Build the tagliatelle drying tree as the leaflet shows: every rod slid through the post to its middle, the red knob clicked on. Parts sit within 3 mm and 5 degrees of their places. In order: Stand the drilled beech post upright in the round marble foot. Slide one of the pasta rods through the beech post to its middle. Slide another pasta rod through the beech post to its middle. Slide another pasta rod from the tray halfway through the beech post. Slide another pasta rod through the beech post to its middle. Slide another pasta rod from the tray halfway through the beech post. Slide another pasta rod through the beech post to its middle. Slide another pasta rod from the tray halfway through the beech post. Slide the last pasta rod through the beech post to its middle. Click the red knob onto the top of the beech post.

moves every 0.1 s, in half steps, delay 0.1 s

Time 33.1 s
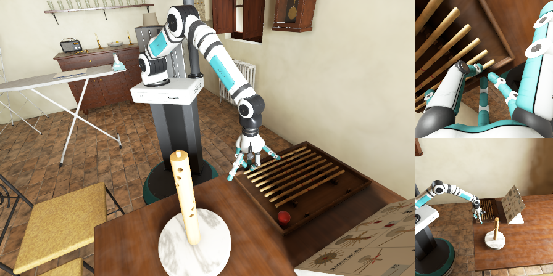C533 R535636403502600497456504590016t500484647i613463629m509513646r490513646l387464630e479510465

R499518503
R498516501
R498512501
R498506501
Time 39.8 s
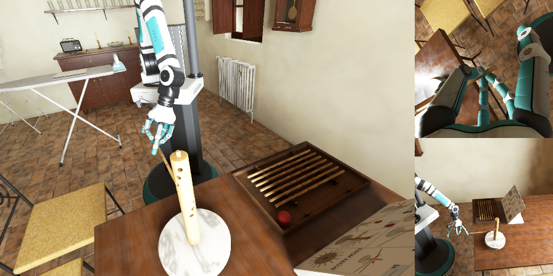C533 R445606413463590478581543540005t500490646i590471645m506509645r494509646l411471645e441474489

R502500492
R502500492
R502500492
R502500492
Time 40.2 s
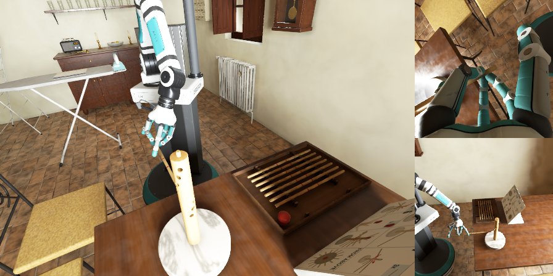C533 R446607411463590478581543540005t500490646i590471645m506509645r494509646l411471645e442474488

R502498492
R503498493
R503500493
R502500492m491479485r510477482
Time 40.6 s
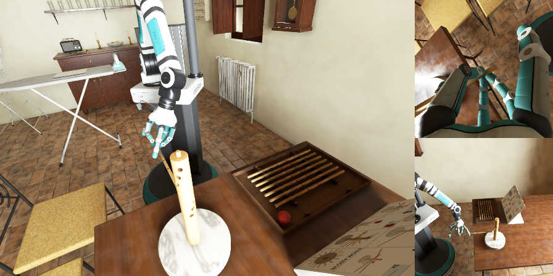C533 R446607409463590478581543540005t500490646i590471645m506509645r494509646l411471645e442475486

R503498491
R503498491
R503498493
R503498493
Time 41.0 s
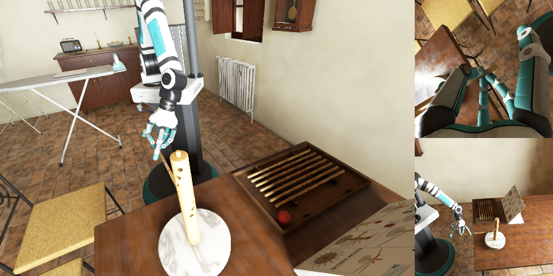C533 R447607407463590478581543540005t500489646i590471645m506508645r494508646l411471645e443476485

R505498492
R505498492
R505498492
R501498494
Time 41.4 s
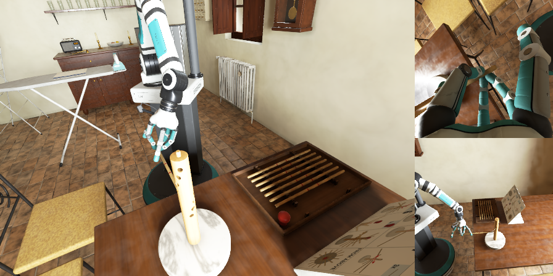C533 R448607405463590478581543540005t500489646i590471645m506508645r494508646l411471645e444477483

hold
hold
hold
R506496494
R511494488500502500500
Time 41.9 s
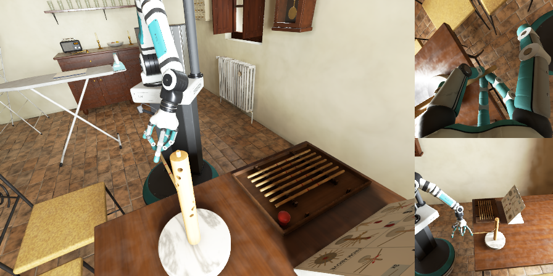C533 R449607404463590478581543540005t500489646i590471645m506508645r494508646l411471645e444477483

R514494481
R515496476501502502500
R517496467
R520498461
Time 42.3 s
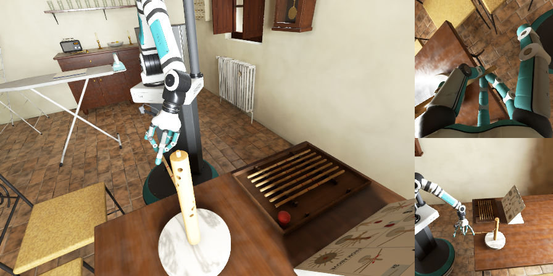C533 R452606399462590479581544539005t500489646i590471645m506508645r494508646l411471645e446480479

R523498451
R524498446
R527496442
R528496441
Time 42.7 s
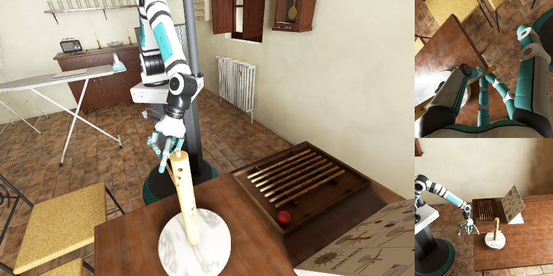C533 R457606388462590480581544539005t500489646i590471645m506508645r494508646l411471645e450485471

R528498441
R528498444
R526498448
R522498453
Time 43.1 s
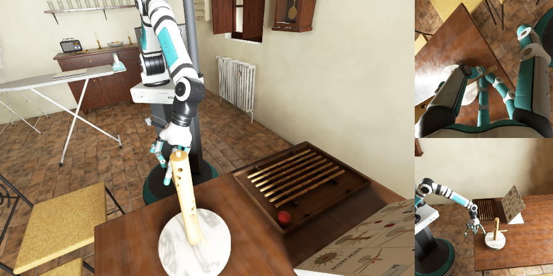C533 R464606375461590480581544539005t500489646i590471645m506508645r494508646l411471645e453493464

R517498460
R515496469
R511496476
R506498484m492480486r509477483
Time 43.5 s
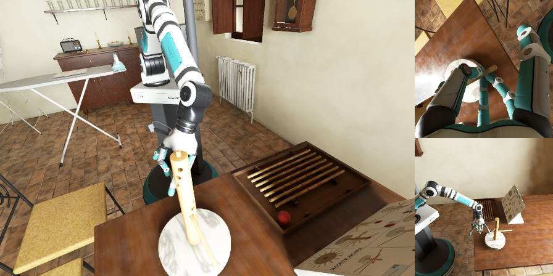C533 R468606366461590480581544539005t500489646i590471645m506508645r494508646l411471645e456498459

R503498493
hold
hold
hold
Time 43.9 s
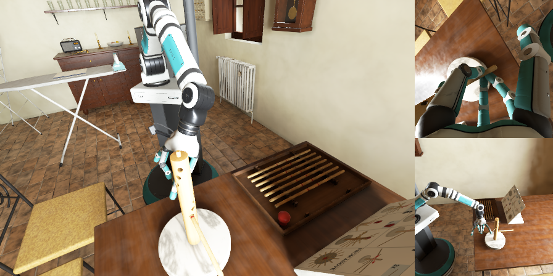C533 R469606365462590479581544539005t500489646i590471645m506508645r494508646l411471645e456499459

Rt500514491m496489493r505488492
Rt500499500m500499500r500499500
Rm500501500r500501500
Rm500501500r499501500
Rt500501499m500501499
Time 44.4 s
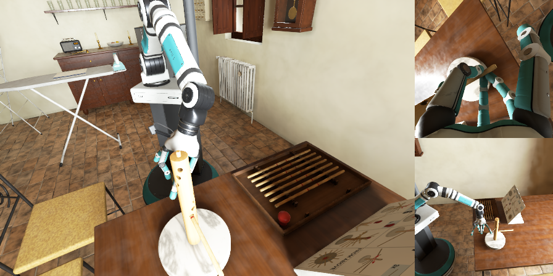C533 R469606365462590479581544539008t500486647i590471645m507509646r493509646l411471645e456499459

Rt500500499m501501499r499501499
Rt500496499i501500499m503504499r497504499l498500499
Rt500494500i512496493m505506501r496506500l488496493
Rt500494500i516495491l482494489
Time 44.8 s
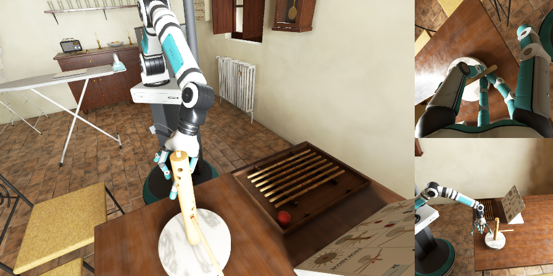C533 R469606365462590479581544539014t500485646i590471645m509512645r491512645l410471645e456499459

Rt500497500i516495490m502503501r498503501l482494488
R501492504i512496491m500501501l488496491
R506482506i505498495l493498494
R504472514t500503500i506498494m499498500r501498500l495499495
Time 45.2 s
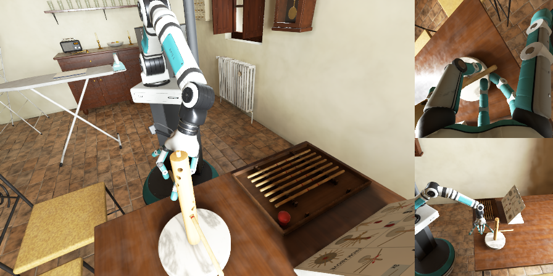C533 R469605365462590479581544539023t500480646i608465634m512516646r489516646l391464633e456499459

R498468525t500503499i504499496m499498499r501498499l497499497
R486466545t500511495i499500501m494491495r506492495l502501502
R478464565500496500500t500501501i502500499m499499501r501499501l499500499
R491468575502484499500t500504498i499500501m497496498r503497498l501500501
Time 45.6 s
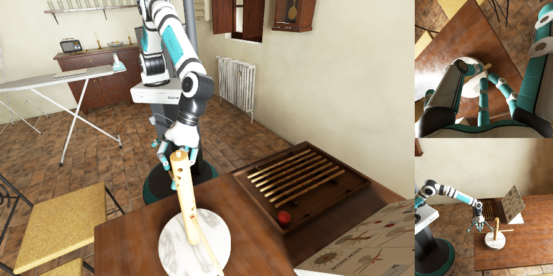C533 R468599372462590479581544540012t500487644i611464631m508511644r491512644l389464631e453490467

R525478572502464499500t500510494i496501503m494492495r506492495l504501504
R560488556503450498500t500498501i501500499m500501501r499501501l499499499
R583494539503444498500t500494504m503504503
R592498528503442498500l497499497
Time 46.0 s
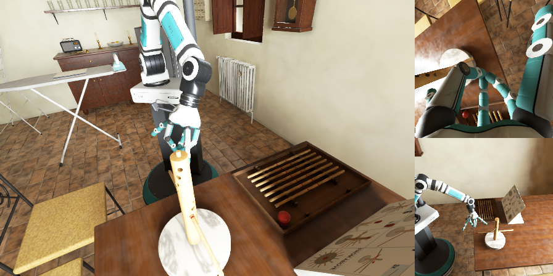C533 R476595385470591470567542562006t500490643i610464632m507509644r492509644l390464631e453482478

R596498526503442498500l496499496
R592498528503444498500l496499496
R591496529503444498500
R589500530503442498500
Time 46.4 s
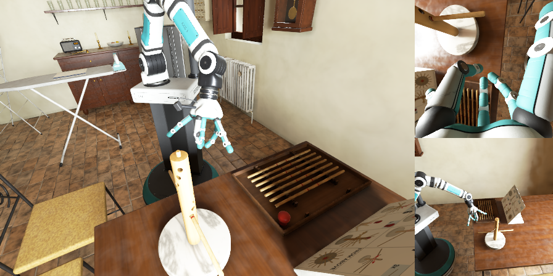C533 R497595390485592463535540585016t500484647i612464630m510513647r491513646l389464631e456481482

R587506531504442499500
R587520531504442499500
R588538529504442499500
R580562527504448499500
